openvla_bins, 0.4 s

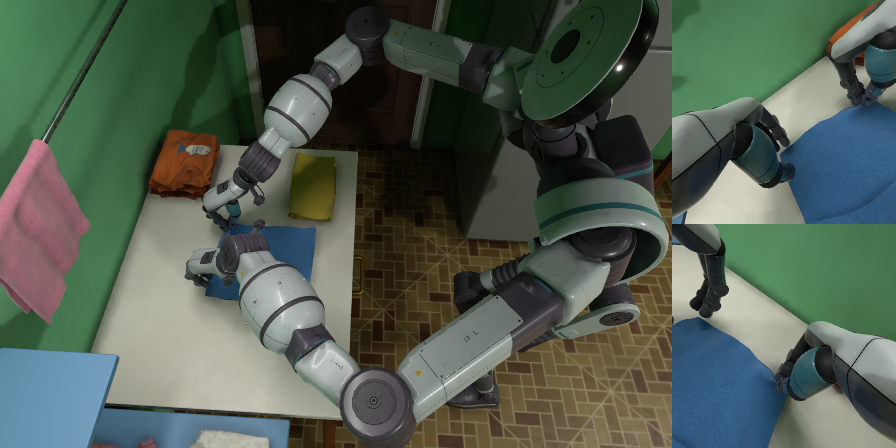R -314 2 1412, -3 63 78, -100 3 -6, 0, tips 20 45 154, 29 59 154, 6 60 155. L -307 143 1281, -1 54 84, 98 18 -11, 31, tips 21 -32 153, 30 -83 154, 6 -84 155. Base. Camera 1963, 1 -59 -81

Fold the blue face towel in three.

128 128 128 128 128 128 0 128 128 128 128 128 128 128 128 128 125 132 137 128 128 128 54 128 125 128 128 130 128 128 129 127 128 128 128
